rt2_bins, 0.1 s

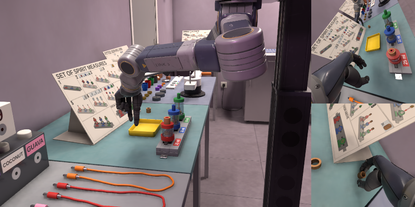R 592 -269 17, 0 0 -100, 77 64 0, 30, tips 15 24 124, 24 69 126, 6 70 125, -10 40 66, -21 39 59. L 392 270 133, 1 -1 -100, -50 87 -1, 30, tips 15 -24 124, 24 -69 126, 6 -70 125, -10 -40 66, -21 -39 60. Base. Camera 98 1115 447, 24 -93 -28, -97 -24 -4

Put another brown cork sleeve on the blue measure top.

0 128 128 128 128 128 128 194 128 129 128 128 126 128 128 126 128 128 128 128 128 128 128 128 128 128 128 128 128 173 128 128 128 128 128 128 128 128 128 128 128 128 128 128 128 128 128 128
